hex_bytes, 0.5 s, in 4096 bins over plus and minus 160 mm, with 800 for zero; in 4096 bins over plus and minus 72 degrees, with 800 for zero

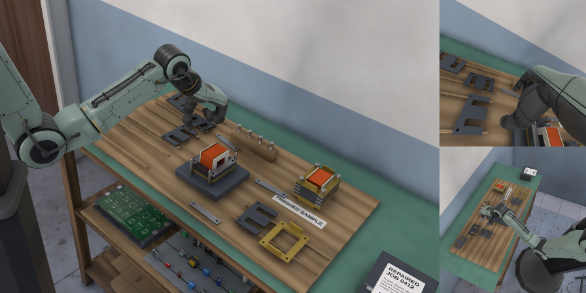R 8 647 989, -5 99 9, 86 0 50, 48, tips 19 10 149, 20 103 150, 8 52 89, -13 48 80. Base. Camera 744, 5 59 80, 100 -9 0

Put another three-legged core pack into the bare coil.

BD18718F87509A0AC38E37FF7BB8008008168008008008008007F380B800800800
